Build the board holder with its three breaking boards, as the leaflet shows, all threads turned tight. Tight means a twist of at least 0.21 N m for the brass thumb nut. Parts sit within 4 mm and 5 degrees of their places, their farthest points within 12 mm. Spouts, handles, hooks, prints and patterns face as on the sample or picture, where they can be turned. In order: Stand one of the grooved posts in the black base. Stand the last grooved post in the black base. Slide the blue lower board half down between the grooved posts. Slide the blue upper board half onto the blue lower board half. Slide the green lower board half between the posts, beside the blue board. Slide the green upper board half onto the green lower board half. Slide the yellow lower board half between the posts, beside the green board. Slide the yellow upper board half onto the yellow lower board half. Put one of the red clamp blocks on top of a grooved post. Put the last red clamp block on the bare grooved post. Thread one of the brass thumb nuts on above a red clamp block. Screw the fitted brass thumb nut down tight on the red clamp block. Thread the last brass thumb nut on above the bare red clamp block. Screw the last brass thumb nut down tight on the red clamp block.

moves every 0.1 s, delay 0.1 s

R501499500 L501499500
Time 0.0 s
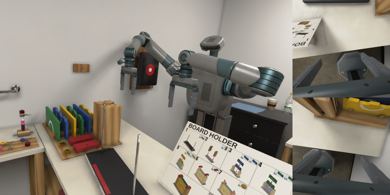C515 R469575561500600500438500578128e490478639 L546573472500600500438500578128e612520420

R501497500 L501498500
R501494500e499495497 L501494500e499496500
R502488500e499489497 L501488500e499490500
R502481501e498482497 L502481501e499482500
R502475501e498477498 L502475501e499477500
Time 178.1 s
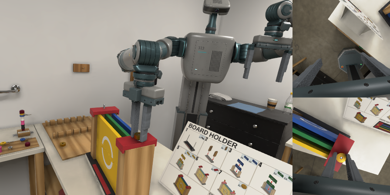C515 R494572383500600500568500427029e477514466 L620521438500600500400500508128e703467451

R501499502500573500500e507505497
R501499502500573500500
R501499502500573500500
R501499502500572500500
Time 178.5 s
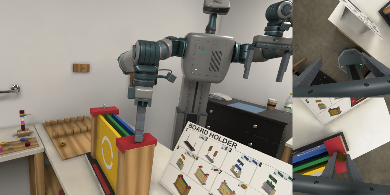C515 R494572383500600500493500400029e478517466 L620521438500600500400500508128e703467451

R501499502500572500500
R502499502500572500500
R502499502500573500500
R502499502500573500500
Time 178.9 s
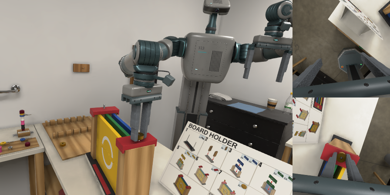C515 R494572383500600500422500437029e480520466 L620521438500600500400500508128e703467451

R502499502500572500500e510507497
R502499502500572500500
R502499501500572500500
R502499501500572500500
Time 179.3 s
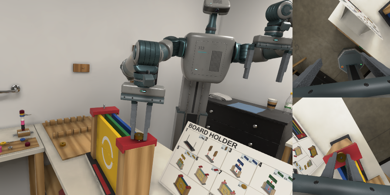C515 R494572383500600500400500505029e482523466 L620521438500600500400500508128e703467451

R502499501500572500500
R502499501500573500500
R502499501500573500500
R502499501500572500500e514507496
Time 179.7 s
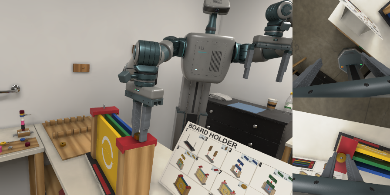C515 R495572383500600500444500583029e485527465 L620521438500600500400500508128e703467451

R502499501500572500500
R501499501500572500500
R501499501500572500500
R501499501500569500500
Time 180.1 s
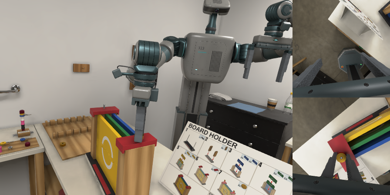C515 R495572383500600500522500598029e489530464 L620521438500600500400500508128e703467451

R501499501500550500500
hold
hold
hold
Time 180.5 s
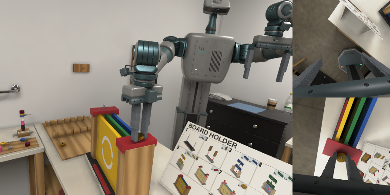C515 R495572383500600500575500567029e494533464 L620521438500600500400500508128e703467451

hold
hold
R501499501500500500513
hold
hold
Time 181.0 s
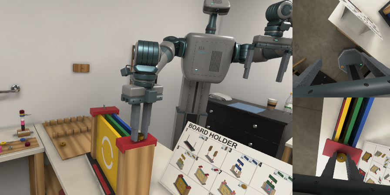C515 R495572383500600500576500565033e494533464 L620521438500600500400500508128e703467451

hold
R500499502500489500500
R500499502500468500500e493492500
R500499502500448500500
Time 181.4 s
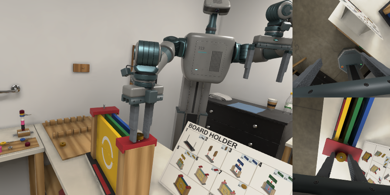C515 R495572382500600500575500567042e494533463 L620521438500600500400500508128e703467452

R499499502499437500500
R500498502500433500500
R500498502500432500500
R500498502500431500500
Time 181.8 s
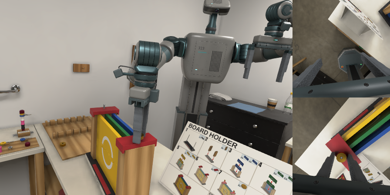C515 R495572383500600500520500598042e489530464 L620521438500600500400500508128e703467451

R500499502500431500500
R500499502500431500500e489485500
R501498501500431499500
R500498502500432500500
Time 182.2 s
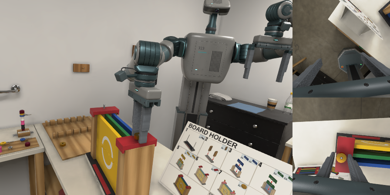C515 R495572383499600500445500584042e485527465 L620521438500600500400500508128e703467451

R500499502500432500500
R501499502500431500500
R501498501501431500500
R501499501501431500500
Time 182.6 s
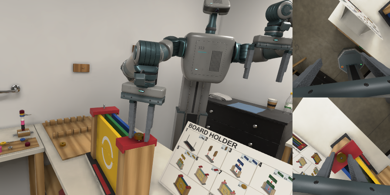C515 R495572383499600500402500521042e482523466 L620521438500600500400500508128e703467451

R500498501500431500500
R500498502500431500500
R500498502500431500500
R500499502500431500500
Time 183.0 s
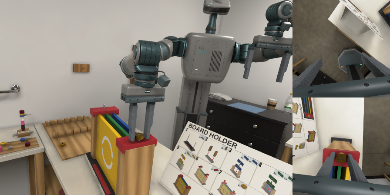C515 R495572383500600500416500445042e480520466 L620521438500600500400500508128e703467451

R501499501500431500500
R501498501500432500500
R501498501500432500500
R500499502500431500500e498489498
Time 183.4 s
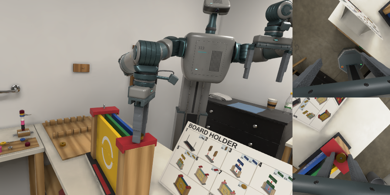C515 R495572383500600500480500402042e479518466 L620521438500600500400500508128e703467451

R500499502500431500500
R500498502500431500500
R501498502500431500500
R501498501500431499500
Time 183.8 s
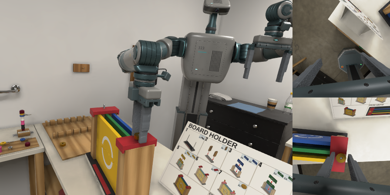C515 R494572383499600500555500416042e477515466 L620521438500600500400500508128e703467451

R501498501500431499500
R501499501500443500500
R501499502500464500500
hold
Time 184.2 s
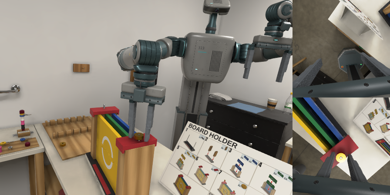C515 R495572383500600500597500477042e476513466 L620521438500600500400500508128e703467451

hold
R500499501500499500460
R500499501500500500460
R501499501500500500468
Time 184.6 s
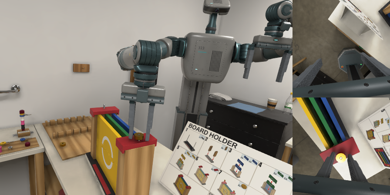C515 R495572383500600500600500492031e476512466 L620521438500600500400500508128e703467451

hold
R501499501500512500500
R501499501500532500500
R501499501499552500500
